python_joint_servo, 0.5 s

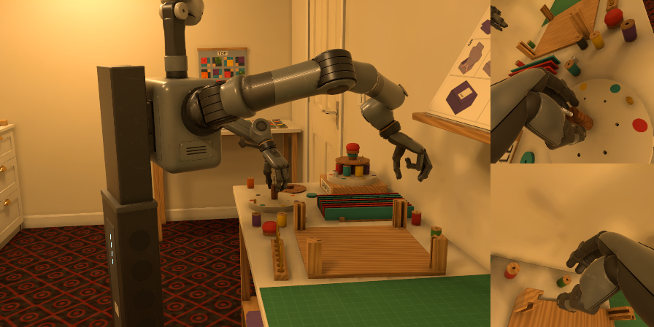R joints 97 66 -104 81 -108 67 -93, 658 -295 184, 0 0 -100, 70 -71 0, 44, tips 16 17 124, 26 77 125, 6 77 125, -13 40 67. L joints 52 79 -78 104 -61 40 115, 454 160 70, -1 0 -100, -18 98 0, 32, tips 17 -22 123, 26 -71 125, 6 -71 124, -13 -40 66. Torso joints 661. Base. Camera -427 -1402 560, 43 88 -22, 90 -44 -2
right.servo_j([1.690, 1.151, -1.815, 1.416, -1.880, 1.172, -1.623])
right.gripper.move(0.044)
right.move_thumb(0.016, 0.017, 0.124)
right.move_index(0.026, 0.077, 0.125)
right.move_middle(0.006, 0.077, 0.125)
right.move_ring(-0.013, 0.040, 0.067)
left.servo_j([0.911, 1.376, -1.359, 1.822, -1.061, 0.694, 2.002])
left.gripper.move(0.032)
left.move_thumb(0.017, -0.022, 0.123)
left.move_index(0.026, -0.071, 0.125)
left.move_middle(0.006, -0.071, 0.124)
left.move_ring(-0.013, -0.040, 0.066)
torso.move(0.661)
base.move(0.000, 0.000, 0.000)

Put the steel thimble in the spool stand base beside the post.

right.servo_j([1.690, 1.151, -1.815, 1.417, -1.881, 1.172, -1.621])
right.move_thumb(0.017, 0.016, 0.124)
right.move_index(0.027, 0.077, 0.125)
right.move_middle(0.006, 0.078, 0.125)
right.move_ring(-0.013, 0.040, 0.066)
left.servo_j([0.914, 1.414, -1.379, 1.876, -1.112, 0.601, 2.139])
left.gripper.move(0.029)
left.move_thumb(0.017, -0.024, 0.123)
left.move_index(0.026, -0.068, 0.125)
left.move_middle(0.006, -0.069, 0.124)
left.move_ring(-0.013, -0.040, 0.067)
